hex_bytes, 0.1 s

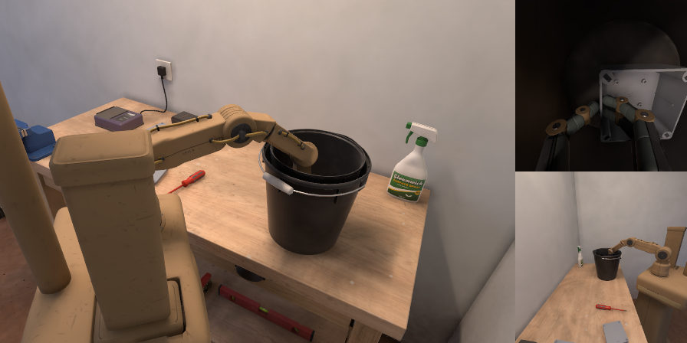R 148 653 735, 4 100 2, 90 -4 44, 4, tips 0 -10 120, 10 9 121, -10 8 121. Camera 703, 3 55 83, 100 -6 0

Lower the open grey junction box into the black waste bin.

80580B71F7D8802801E808007E480D80081680D80082380D
